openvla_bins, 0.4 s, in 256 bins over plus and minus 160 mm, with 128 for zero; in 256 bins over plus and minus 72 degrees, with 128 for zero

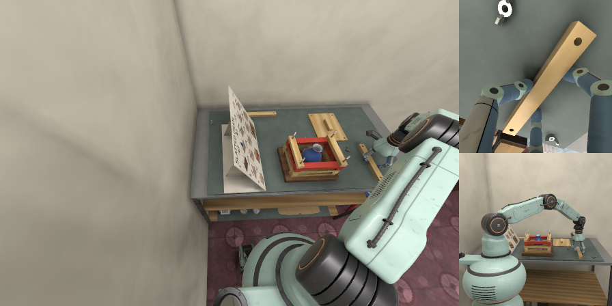R 704 31 824, 1 54 84, 100 -3 1, 57, tips 0 -12 146, 42 26 147, -41 25 147. Base. Camera 737, 0 -54 -84

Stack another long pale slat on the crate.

126 114 107 128 130 132 75 128 128 128 128 128 128 128 128 128 128 128 128
